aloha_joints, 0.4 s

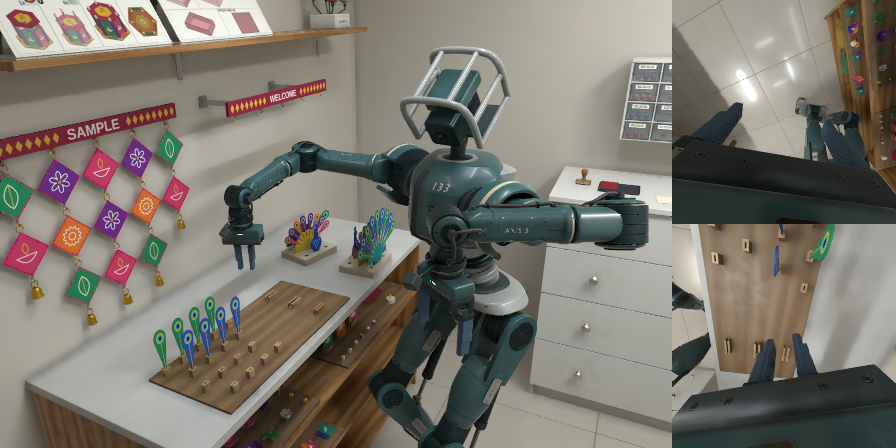R joints 100 46 -108 80 -80 81 -25, 536 -296 954, -1 1 -100, 84 -55 -1, 24. L joints -7 109 17 111 111 -91 25, 362 408 1081, 0 0 -100, 0 -100 0, 110. Torso joints 397. Base. Camera 878 1087 1632, -39 -84 -37, -90 43 -3
[-0.129, 1.903, 0.294, 1.940, 1.934, -1.592, 0.444, 1.00, 1.753, 0.800, -1.890, 1.394, -1.400, 1.418, -0.432, 0.22, 0.397, 0.000, 0.000, 0.000]

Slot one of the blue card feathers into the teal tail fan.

[-0.126, 1.901, 0.293, 1.941, 1.933, -1.594, 0.445, 1.00, 1.753, 0.802, -1.890, 1.396, -1.400, 1.418, -0.431, 0.22, 0.397, 0.002, -0.001, 0.010]
